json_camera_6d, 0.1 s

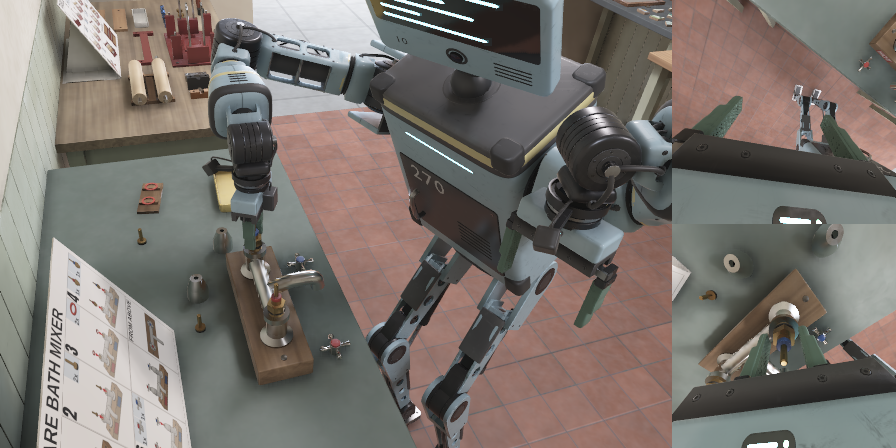R -161 22 1121, -6 79 62, 17 -60 78, 40. L 267 83 741, -5 79 62, -62 -51 60, 110. Base. Camera 850, 5 -79 -62
{"right": {"position": [-0.161, 0.022, 1.121], "rotation": [-0.984, -0.147, 0.096, 0.166, -0.601, 0.782], "gripper": 0.040}, "left": {"position": [0.267, 0.083, 0.741], "rotation": [-0.785, 0.347, -0.513, -0.617, -0.511, 0.598], "gripper": 0.110}, "base": [0.000, 0.000, 0.000]}

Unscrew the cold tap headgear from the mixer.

{"right": {"position": [-0.160, 0.022, 1.121], "rotation": [-0.812, -0.396, 0.429, 0.581, -0.477, 0.660], "gripper": 0.040}, "left": {"position": [0.267, 0.083, 0.741], "rotation": [-0.785, 0.347, -0.512, -0.617, -0.511, 0.599], "gripper": 0.110}, "base": [0.000, 0.000, 0.000]}
